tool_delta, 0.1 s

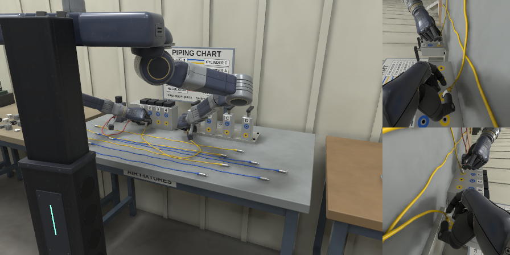R -8 484 1339, 31 64 70, -91 -1 41, 9, tips 17 30 107, 18 64 108, 6 43 73, -10 40 63, -21 40 57. L -239 484 1443, 43 63 64, -89 20 40, 8, tips 18 -30 106, 18 -64 108, 7 -43 73, -10 -40 65, -22 -40 57. Base. Camera 1366, 0 33 94, 100 0 0

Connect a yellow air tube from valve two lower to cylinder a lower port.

R500500499500500500501t501499500i500500499m500500500r500500501l500500501 L500499499500500500501t500500500i500500500m500500501r500500501l500500502
